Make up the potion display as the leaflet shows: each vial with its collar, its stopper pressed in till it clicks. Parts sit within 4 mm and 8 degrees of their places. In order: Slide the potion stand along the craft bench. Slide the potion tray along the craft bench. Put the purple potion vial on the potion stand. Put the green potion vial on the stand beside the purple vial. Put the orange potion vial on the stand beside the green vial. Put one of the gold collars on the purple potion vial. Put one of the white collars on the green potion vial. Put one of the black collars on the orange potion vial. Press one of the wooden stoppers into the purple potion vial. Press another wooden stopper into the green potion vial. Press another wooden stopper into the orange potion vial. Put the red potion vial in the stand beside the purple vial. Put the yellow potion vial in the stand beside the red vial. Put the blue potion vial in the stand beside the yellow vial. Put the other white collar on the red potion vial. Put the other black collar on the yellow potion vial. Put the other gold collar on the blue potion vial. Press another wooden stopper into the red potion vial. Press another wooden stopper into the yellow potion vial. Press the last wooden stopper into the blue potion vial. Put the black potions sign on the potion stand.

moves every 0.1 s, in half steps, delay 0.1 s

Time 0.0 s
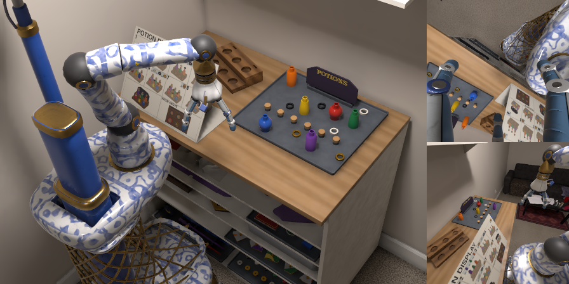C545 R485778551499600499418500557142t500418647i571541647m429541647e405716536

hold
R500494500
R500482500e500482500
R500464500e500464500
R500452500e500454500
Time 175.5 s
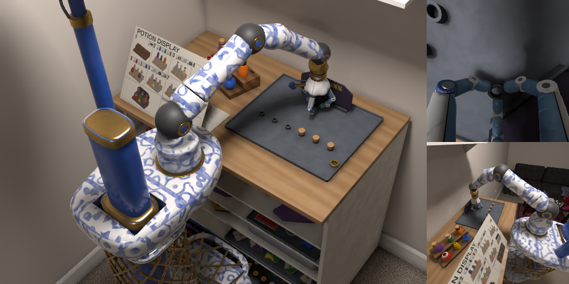C545 R577846629500600500550500586026t500478632i517510632m481510632e517739596

R437418509499508502500t500503498i496498498m505496497
R419434511499510502500t500504498i495497497
R405452513499512502500m506496496
R396468514499512502500
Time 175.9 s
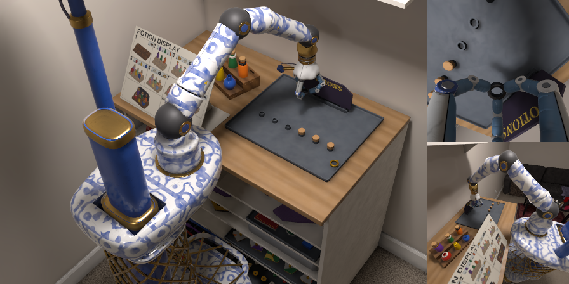C545 R565829631500600500555500583026t500478632i517510632m481510632e505723594

R394482515499512502500
R391492518499514502500
R395496523500514503500
R395498530500514503500
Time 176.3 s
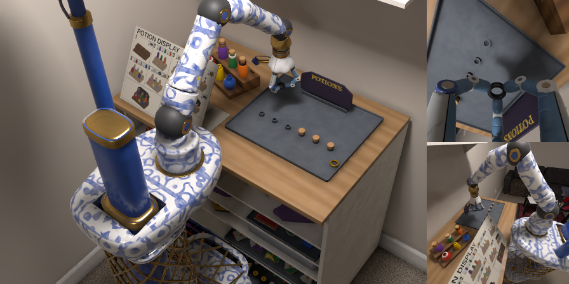C545 R543824634501600500563500578026t500478632i517509631m482510632e491713593

R399500541499514502500
R404500555499514502500
R413500566500514503500
R420500573502514501500
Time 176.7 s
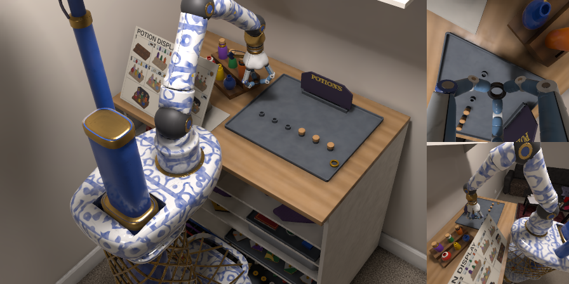C545 R522824643500600500571500571026t500478632i517509631m482510632e480709595

R427500581500512500500e461520541
R434500586499512502500e465528546
R437502588502514501500e469534547
R437506588502514501500
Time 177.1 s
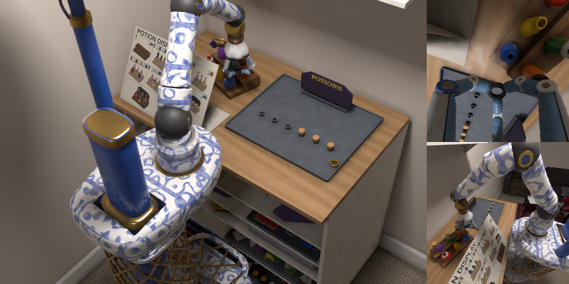C545 R506824660500600499578501563026t500478632i517509631m482510632e472714603

R436510587502512501500
R441516583502512501500
R457526560503508500500
R474532536503504500500
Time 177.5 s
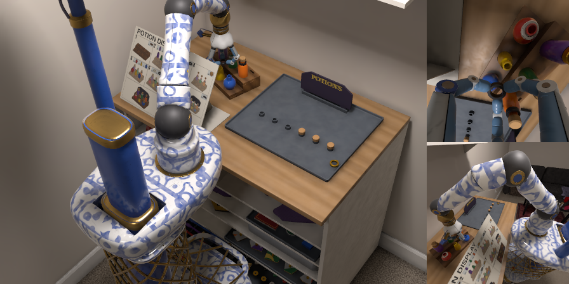C545 R493826679500600499583501555026t500478632i517509631m482510632e466723613

R490522515
Rt500503499i498498499m503497499
hold
hold
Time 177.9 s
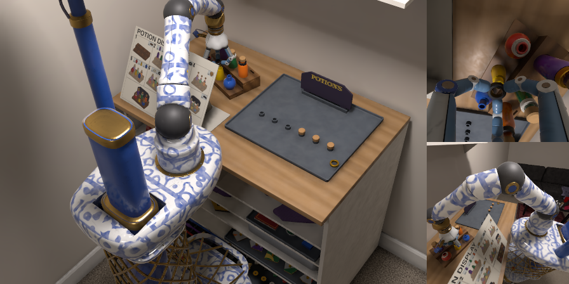C545 R489831684500600500584500554026t500478632i517509631m482510632e464728617

R502500501
R502504501500502500500
R503508502
R503510502
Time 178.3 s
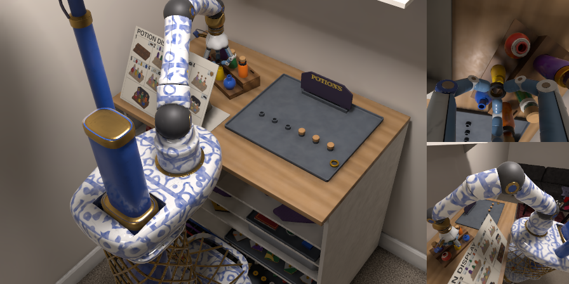C545 R489831684500600500585500553026t500478632i517509632m481510632e464728617

R502510504
R500510503
R502510501
R501510498
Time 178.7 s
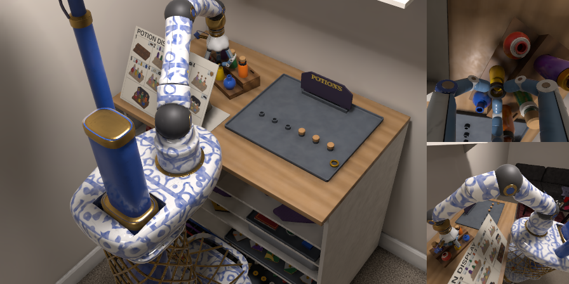C545 R490834684500600500585500553026t500478632i517509632m481510632e465730618

R500510500
R500510500
R500510500
R500510500
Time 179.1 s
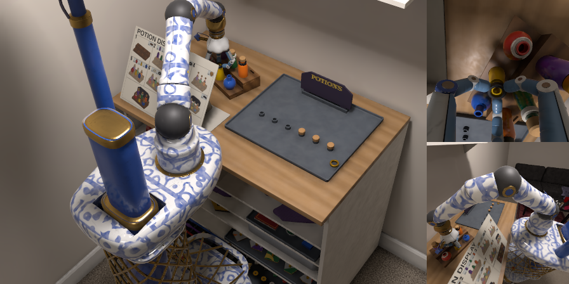C545 R490836684500600500585500553026t500478632i517509632m481510632e465731619

R500510500
R500510500
R500510500
hold
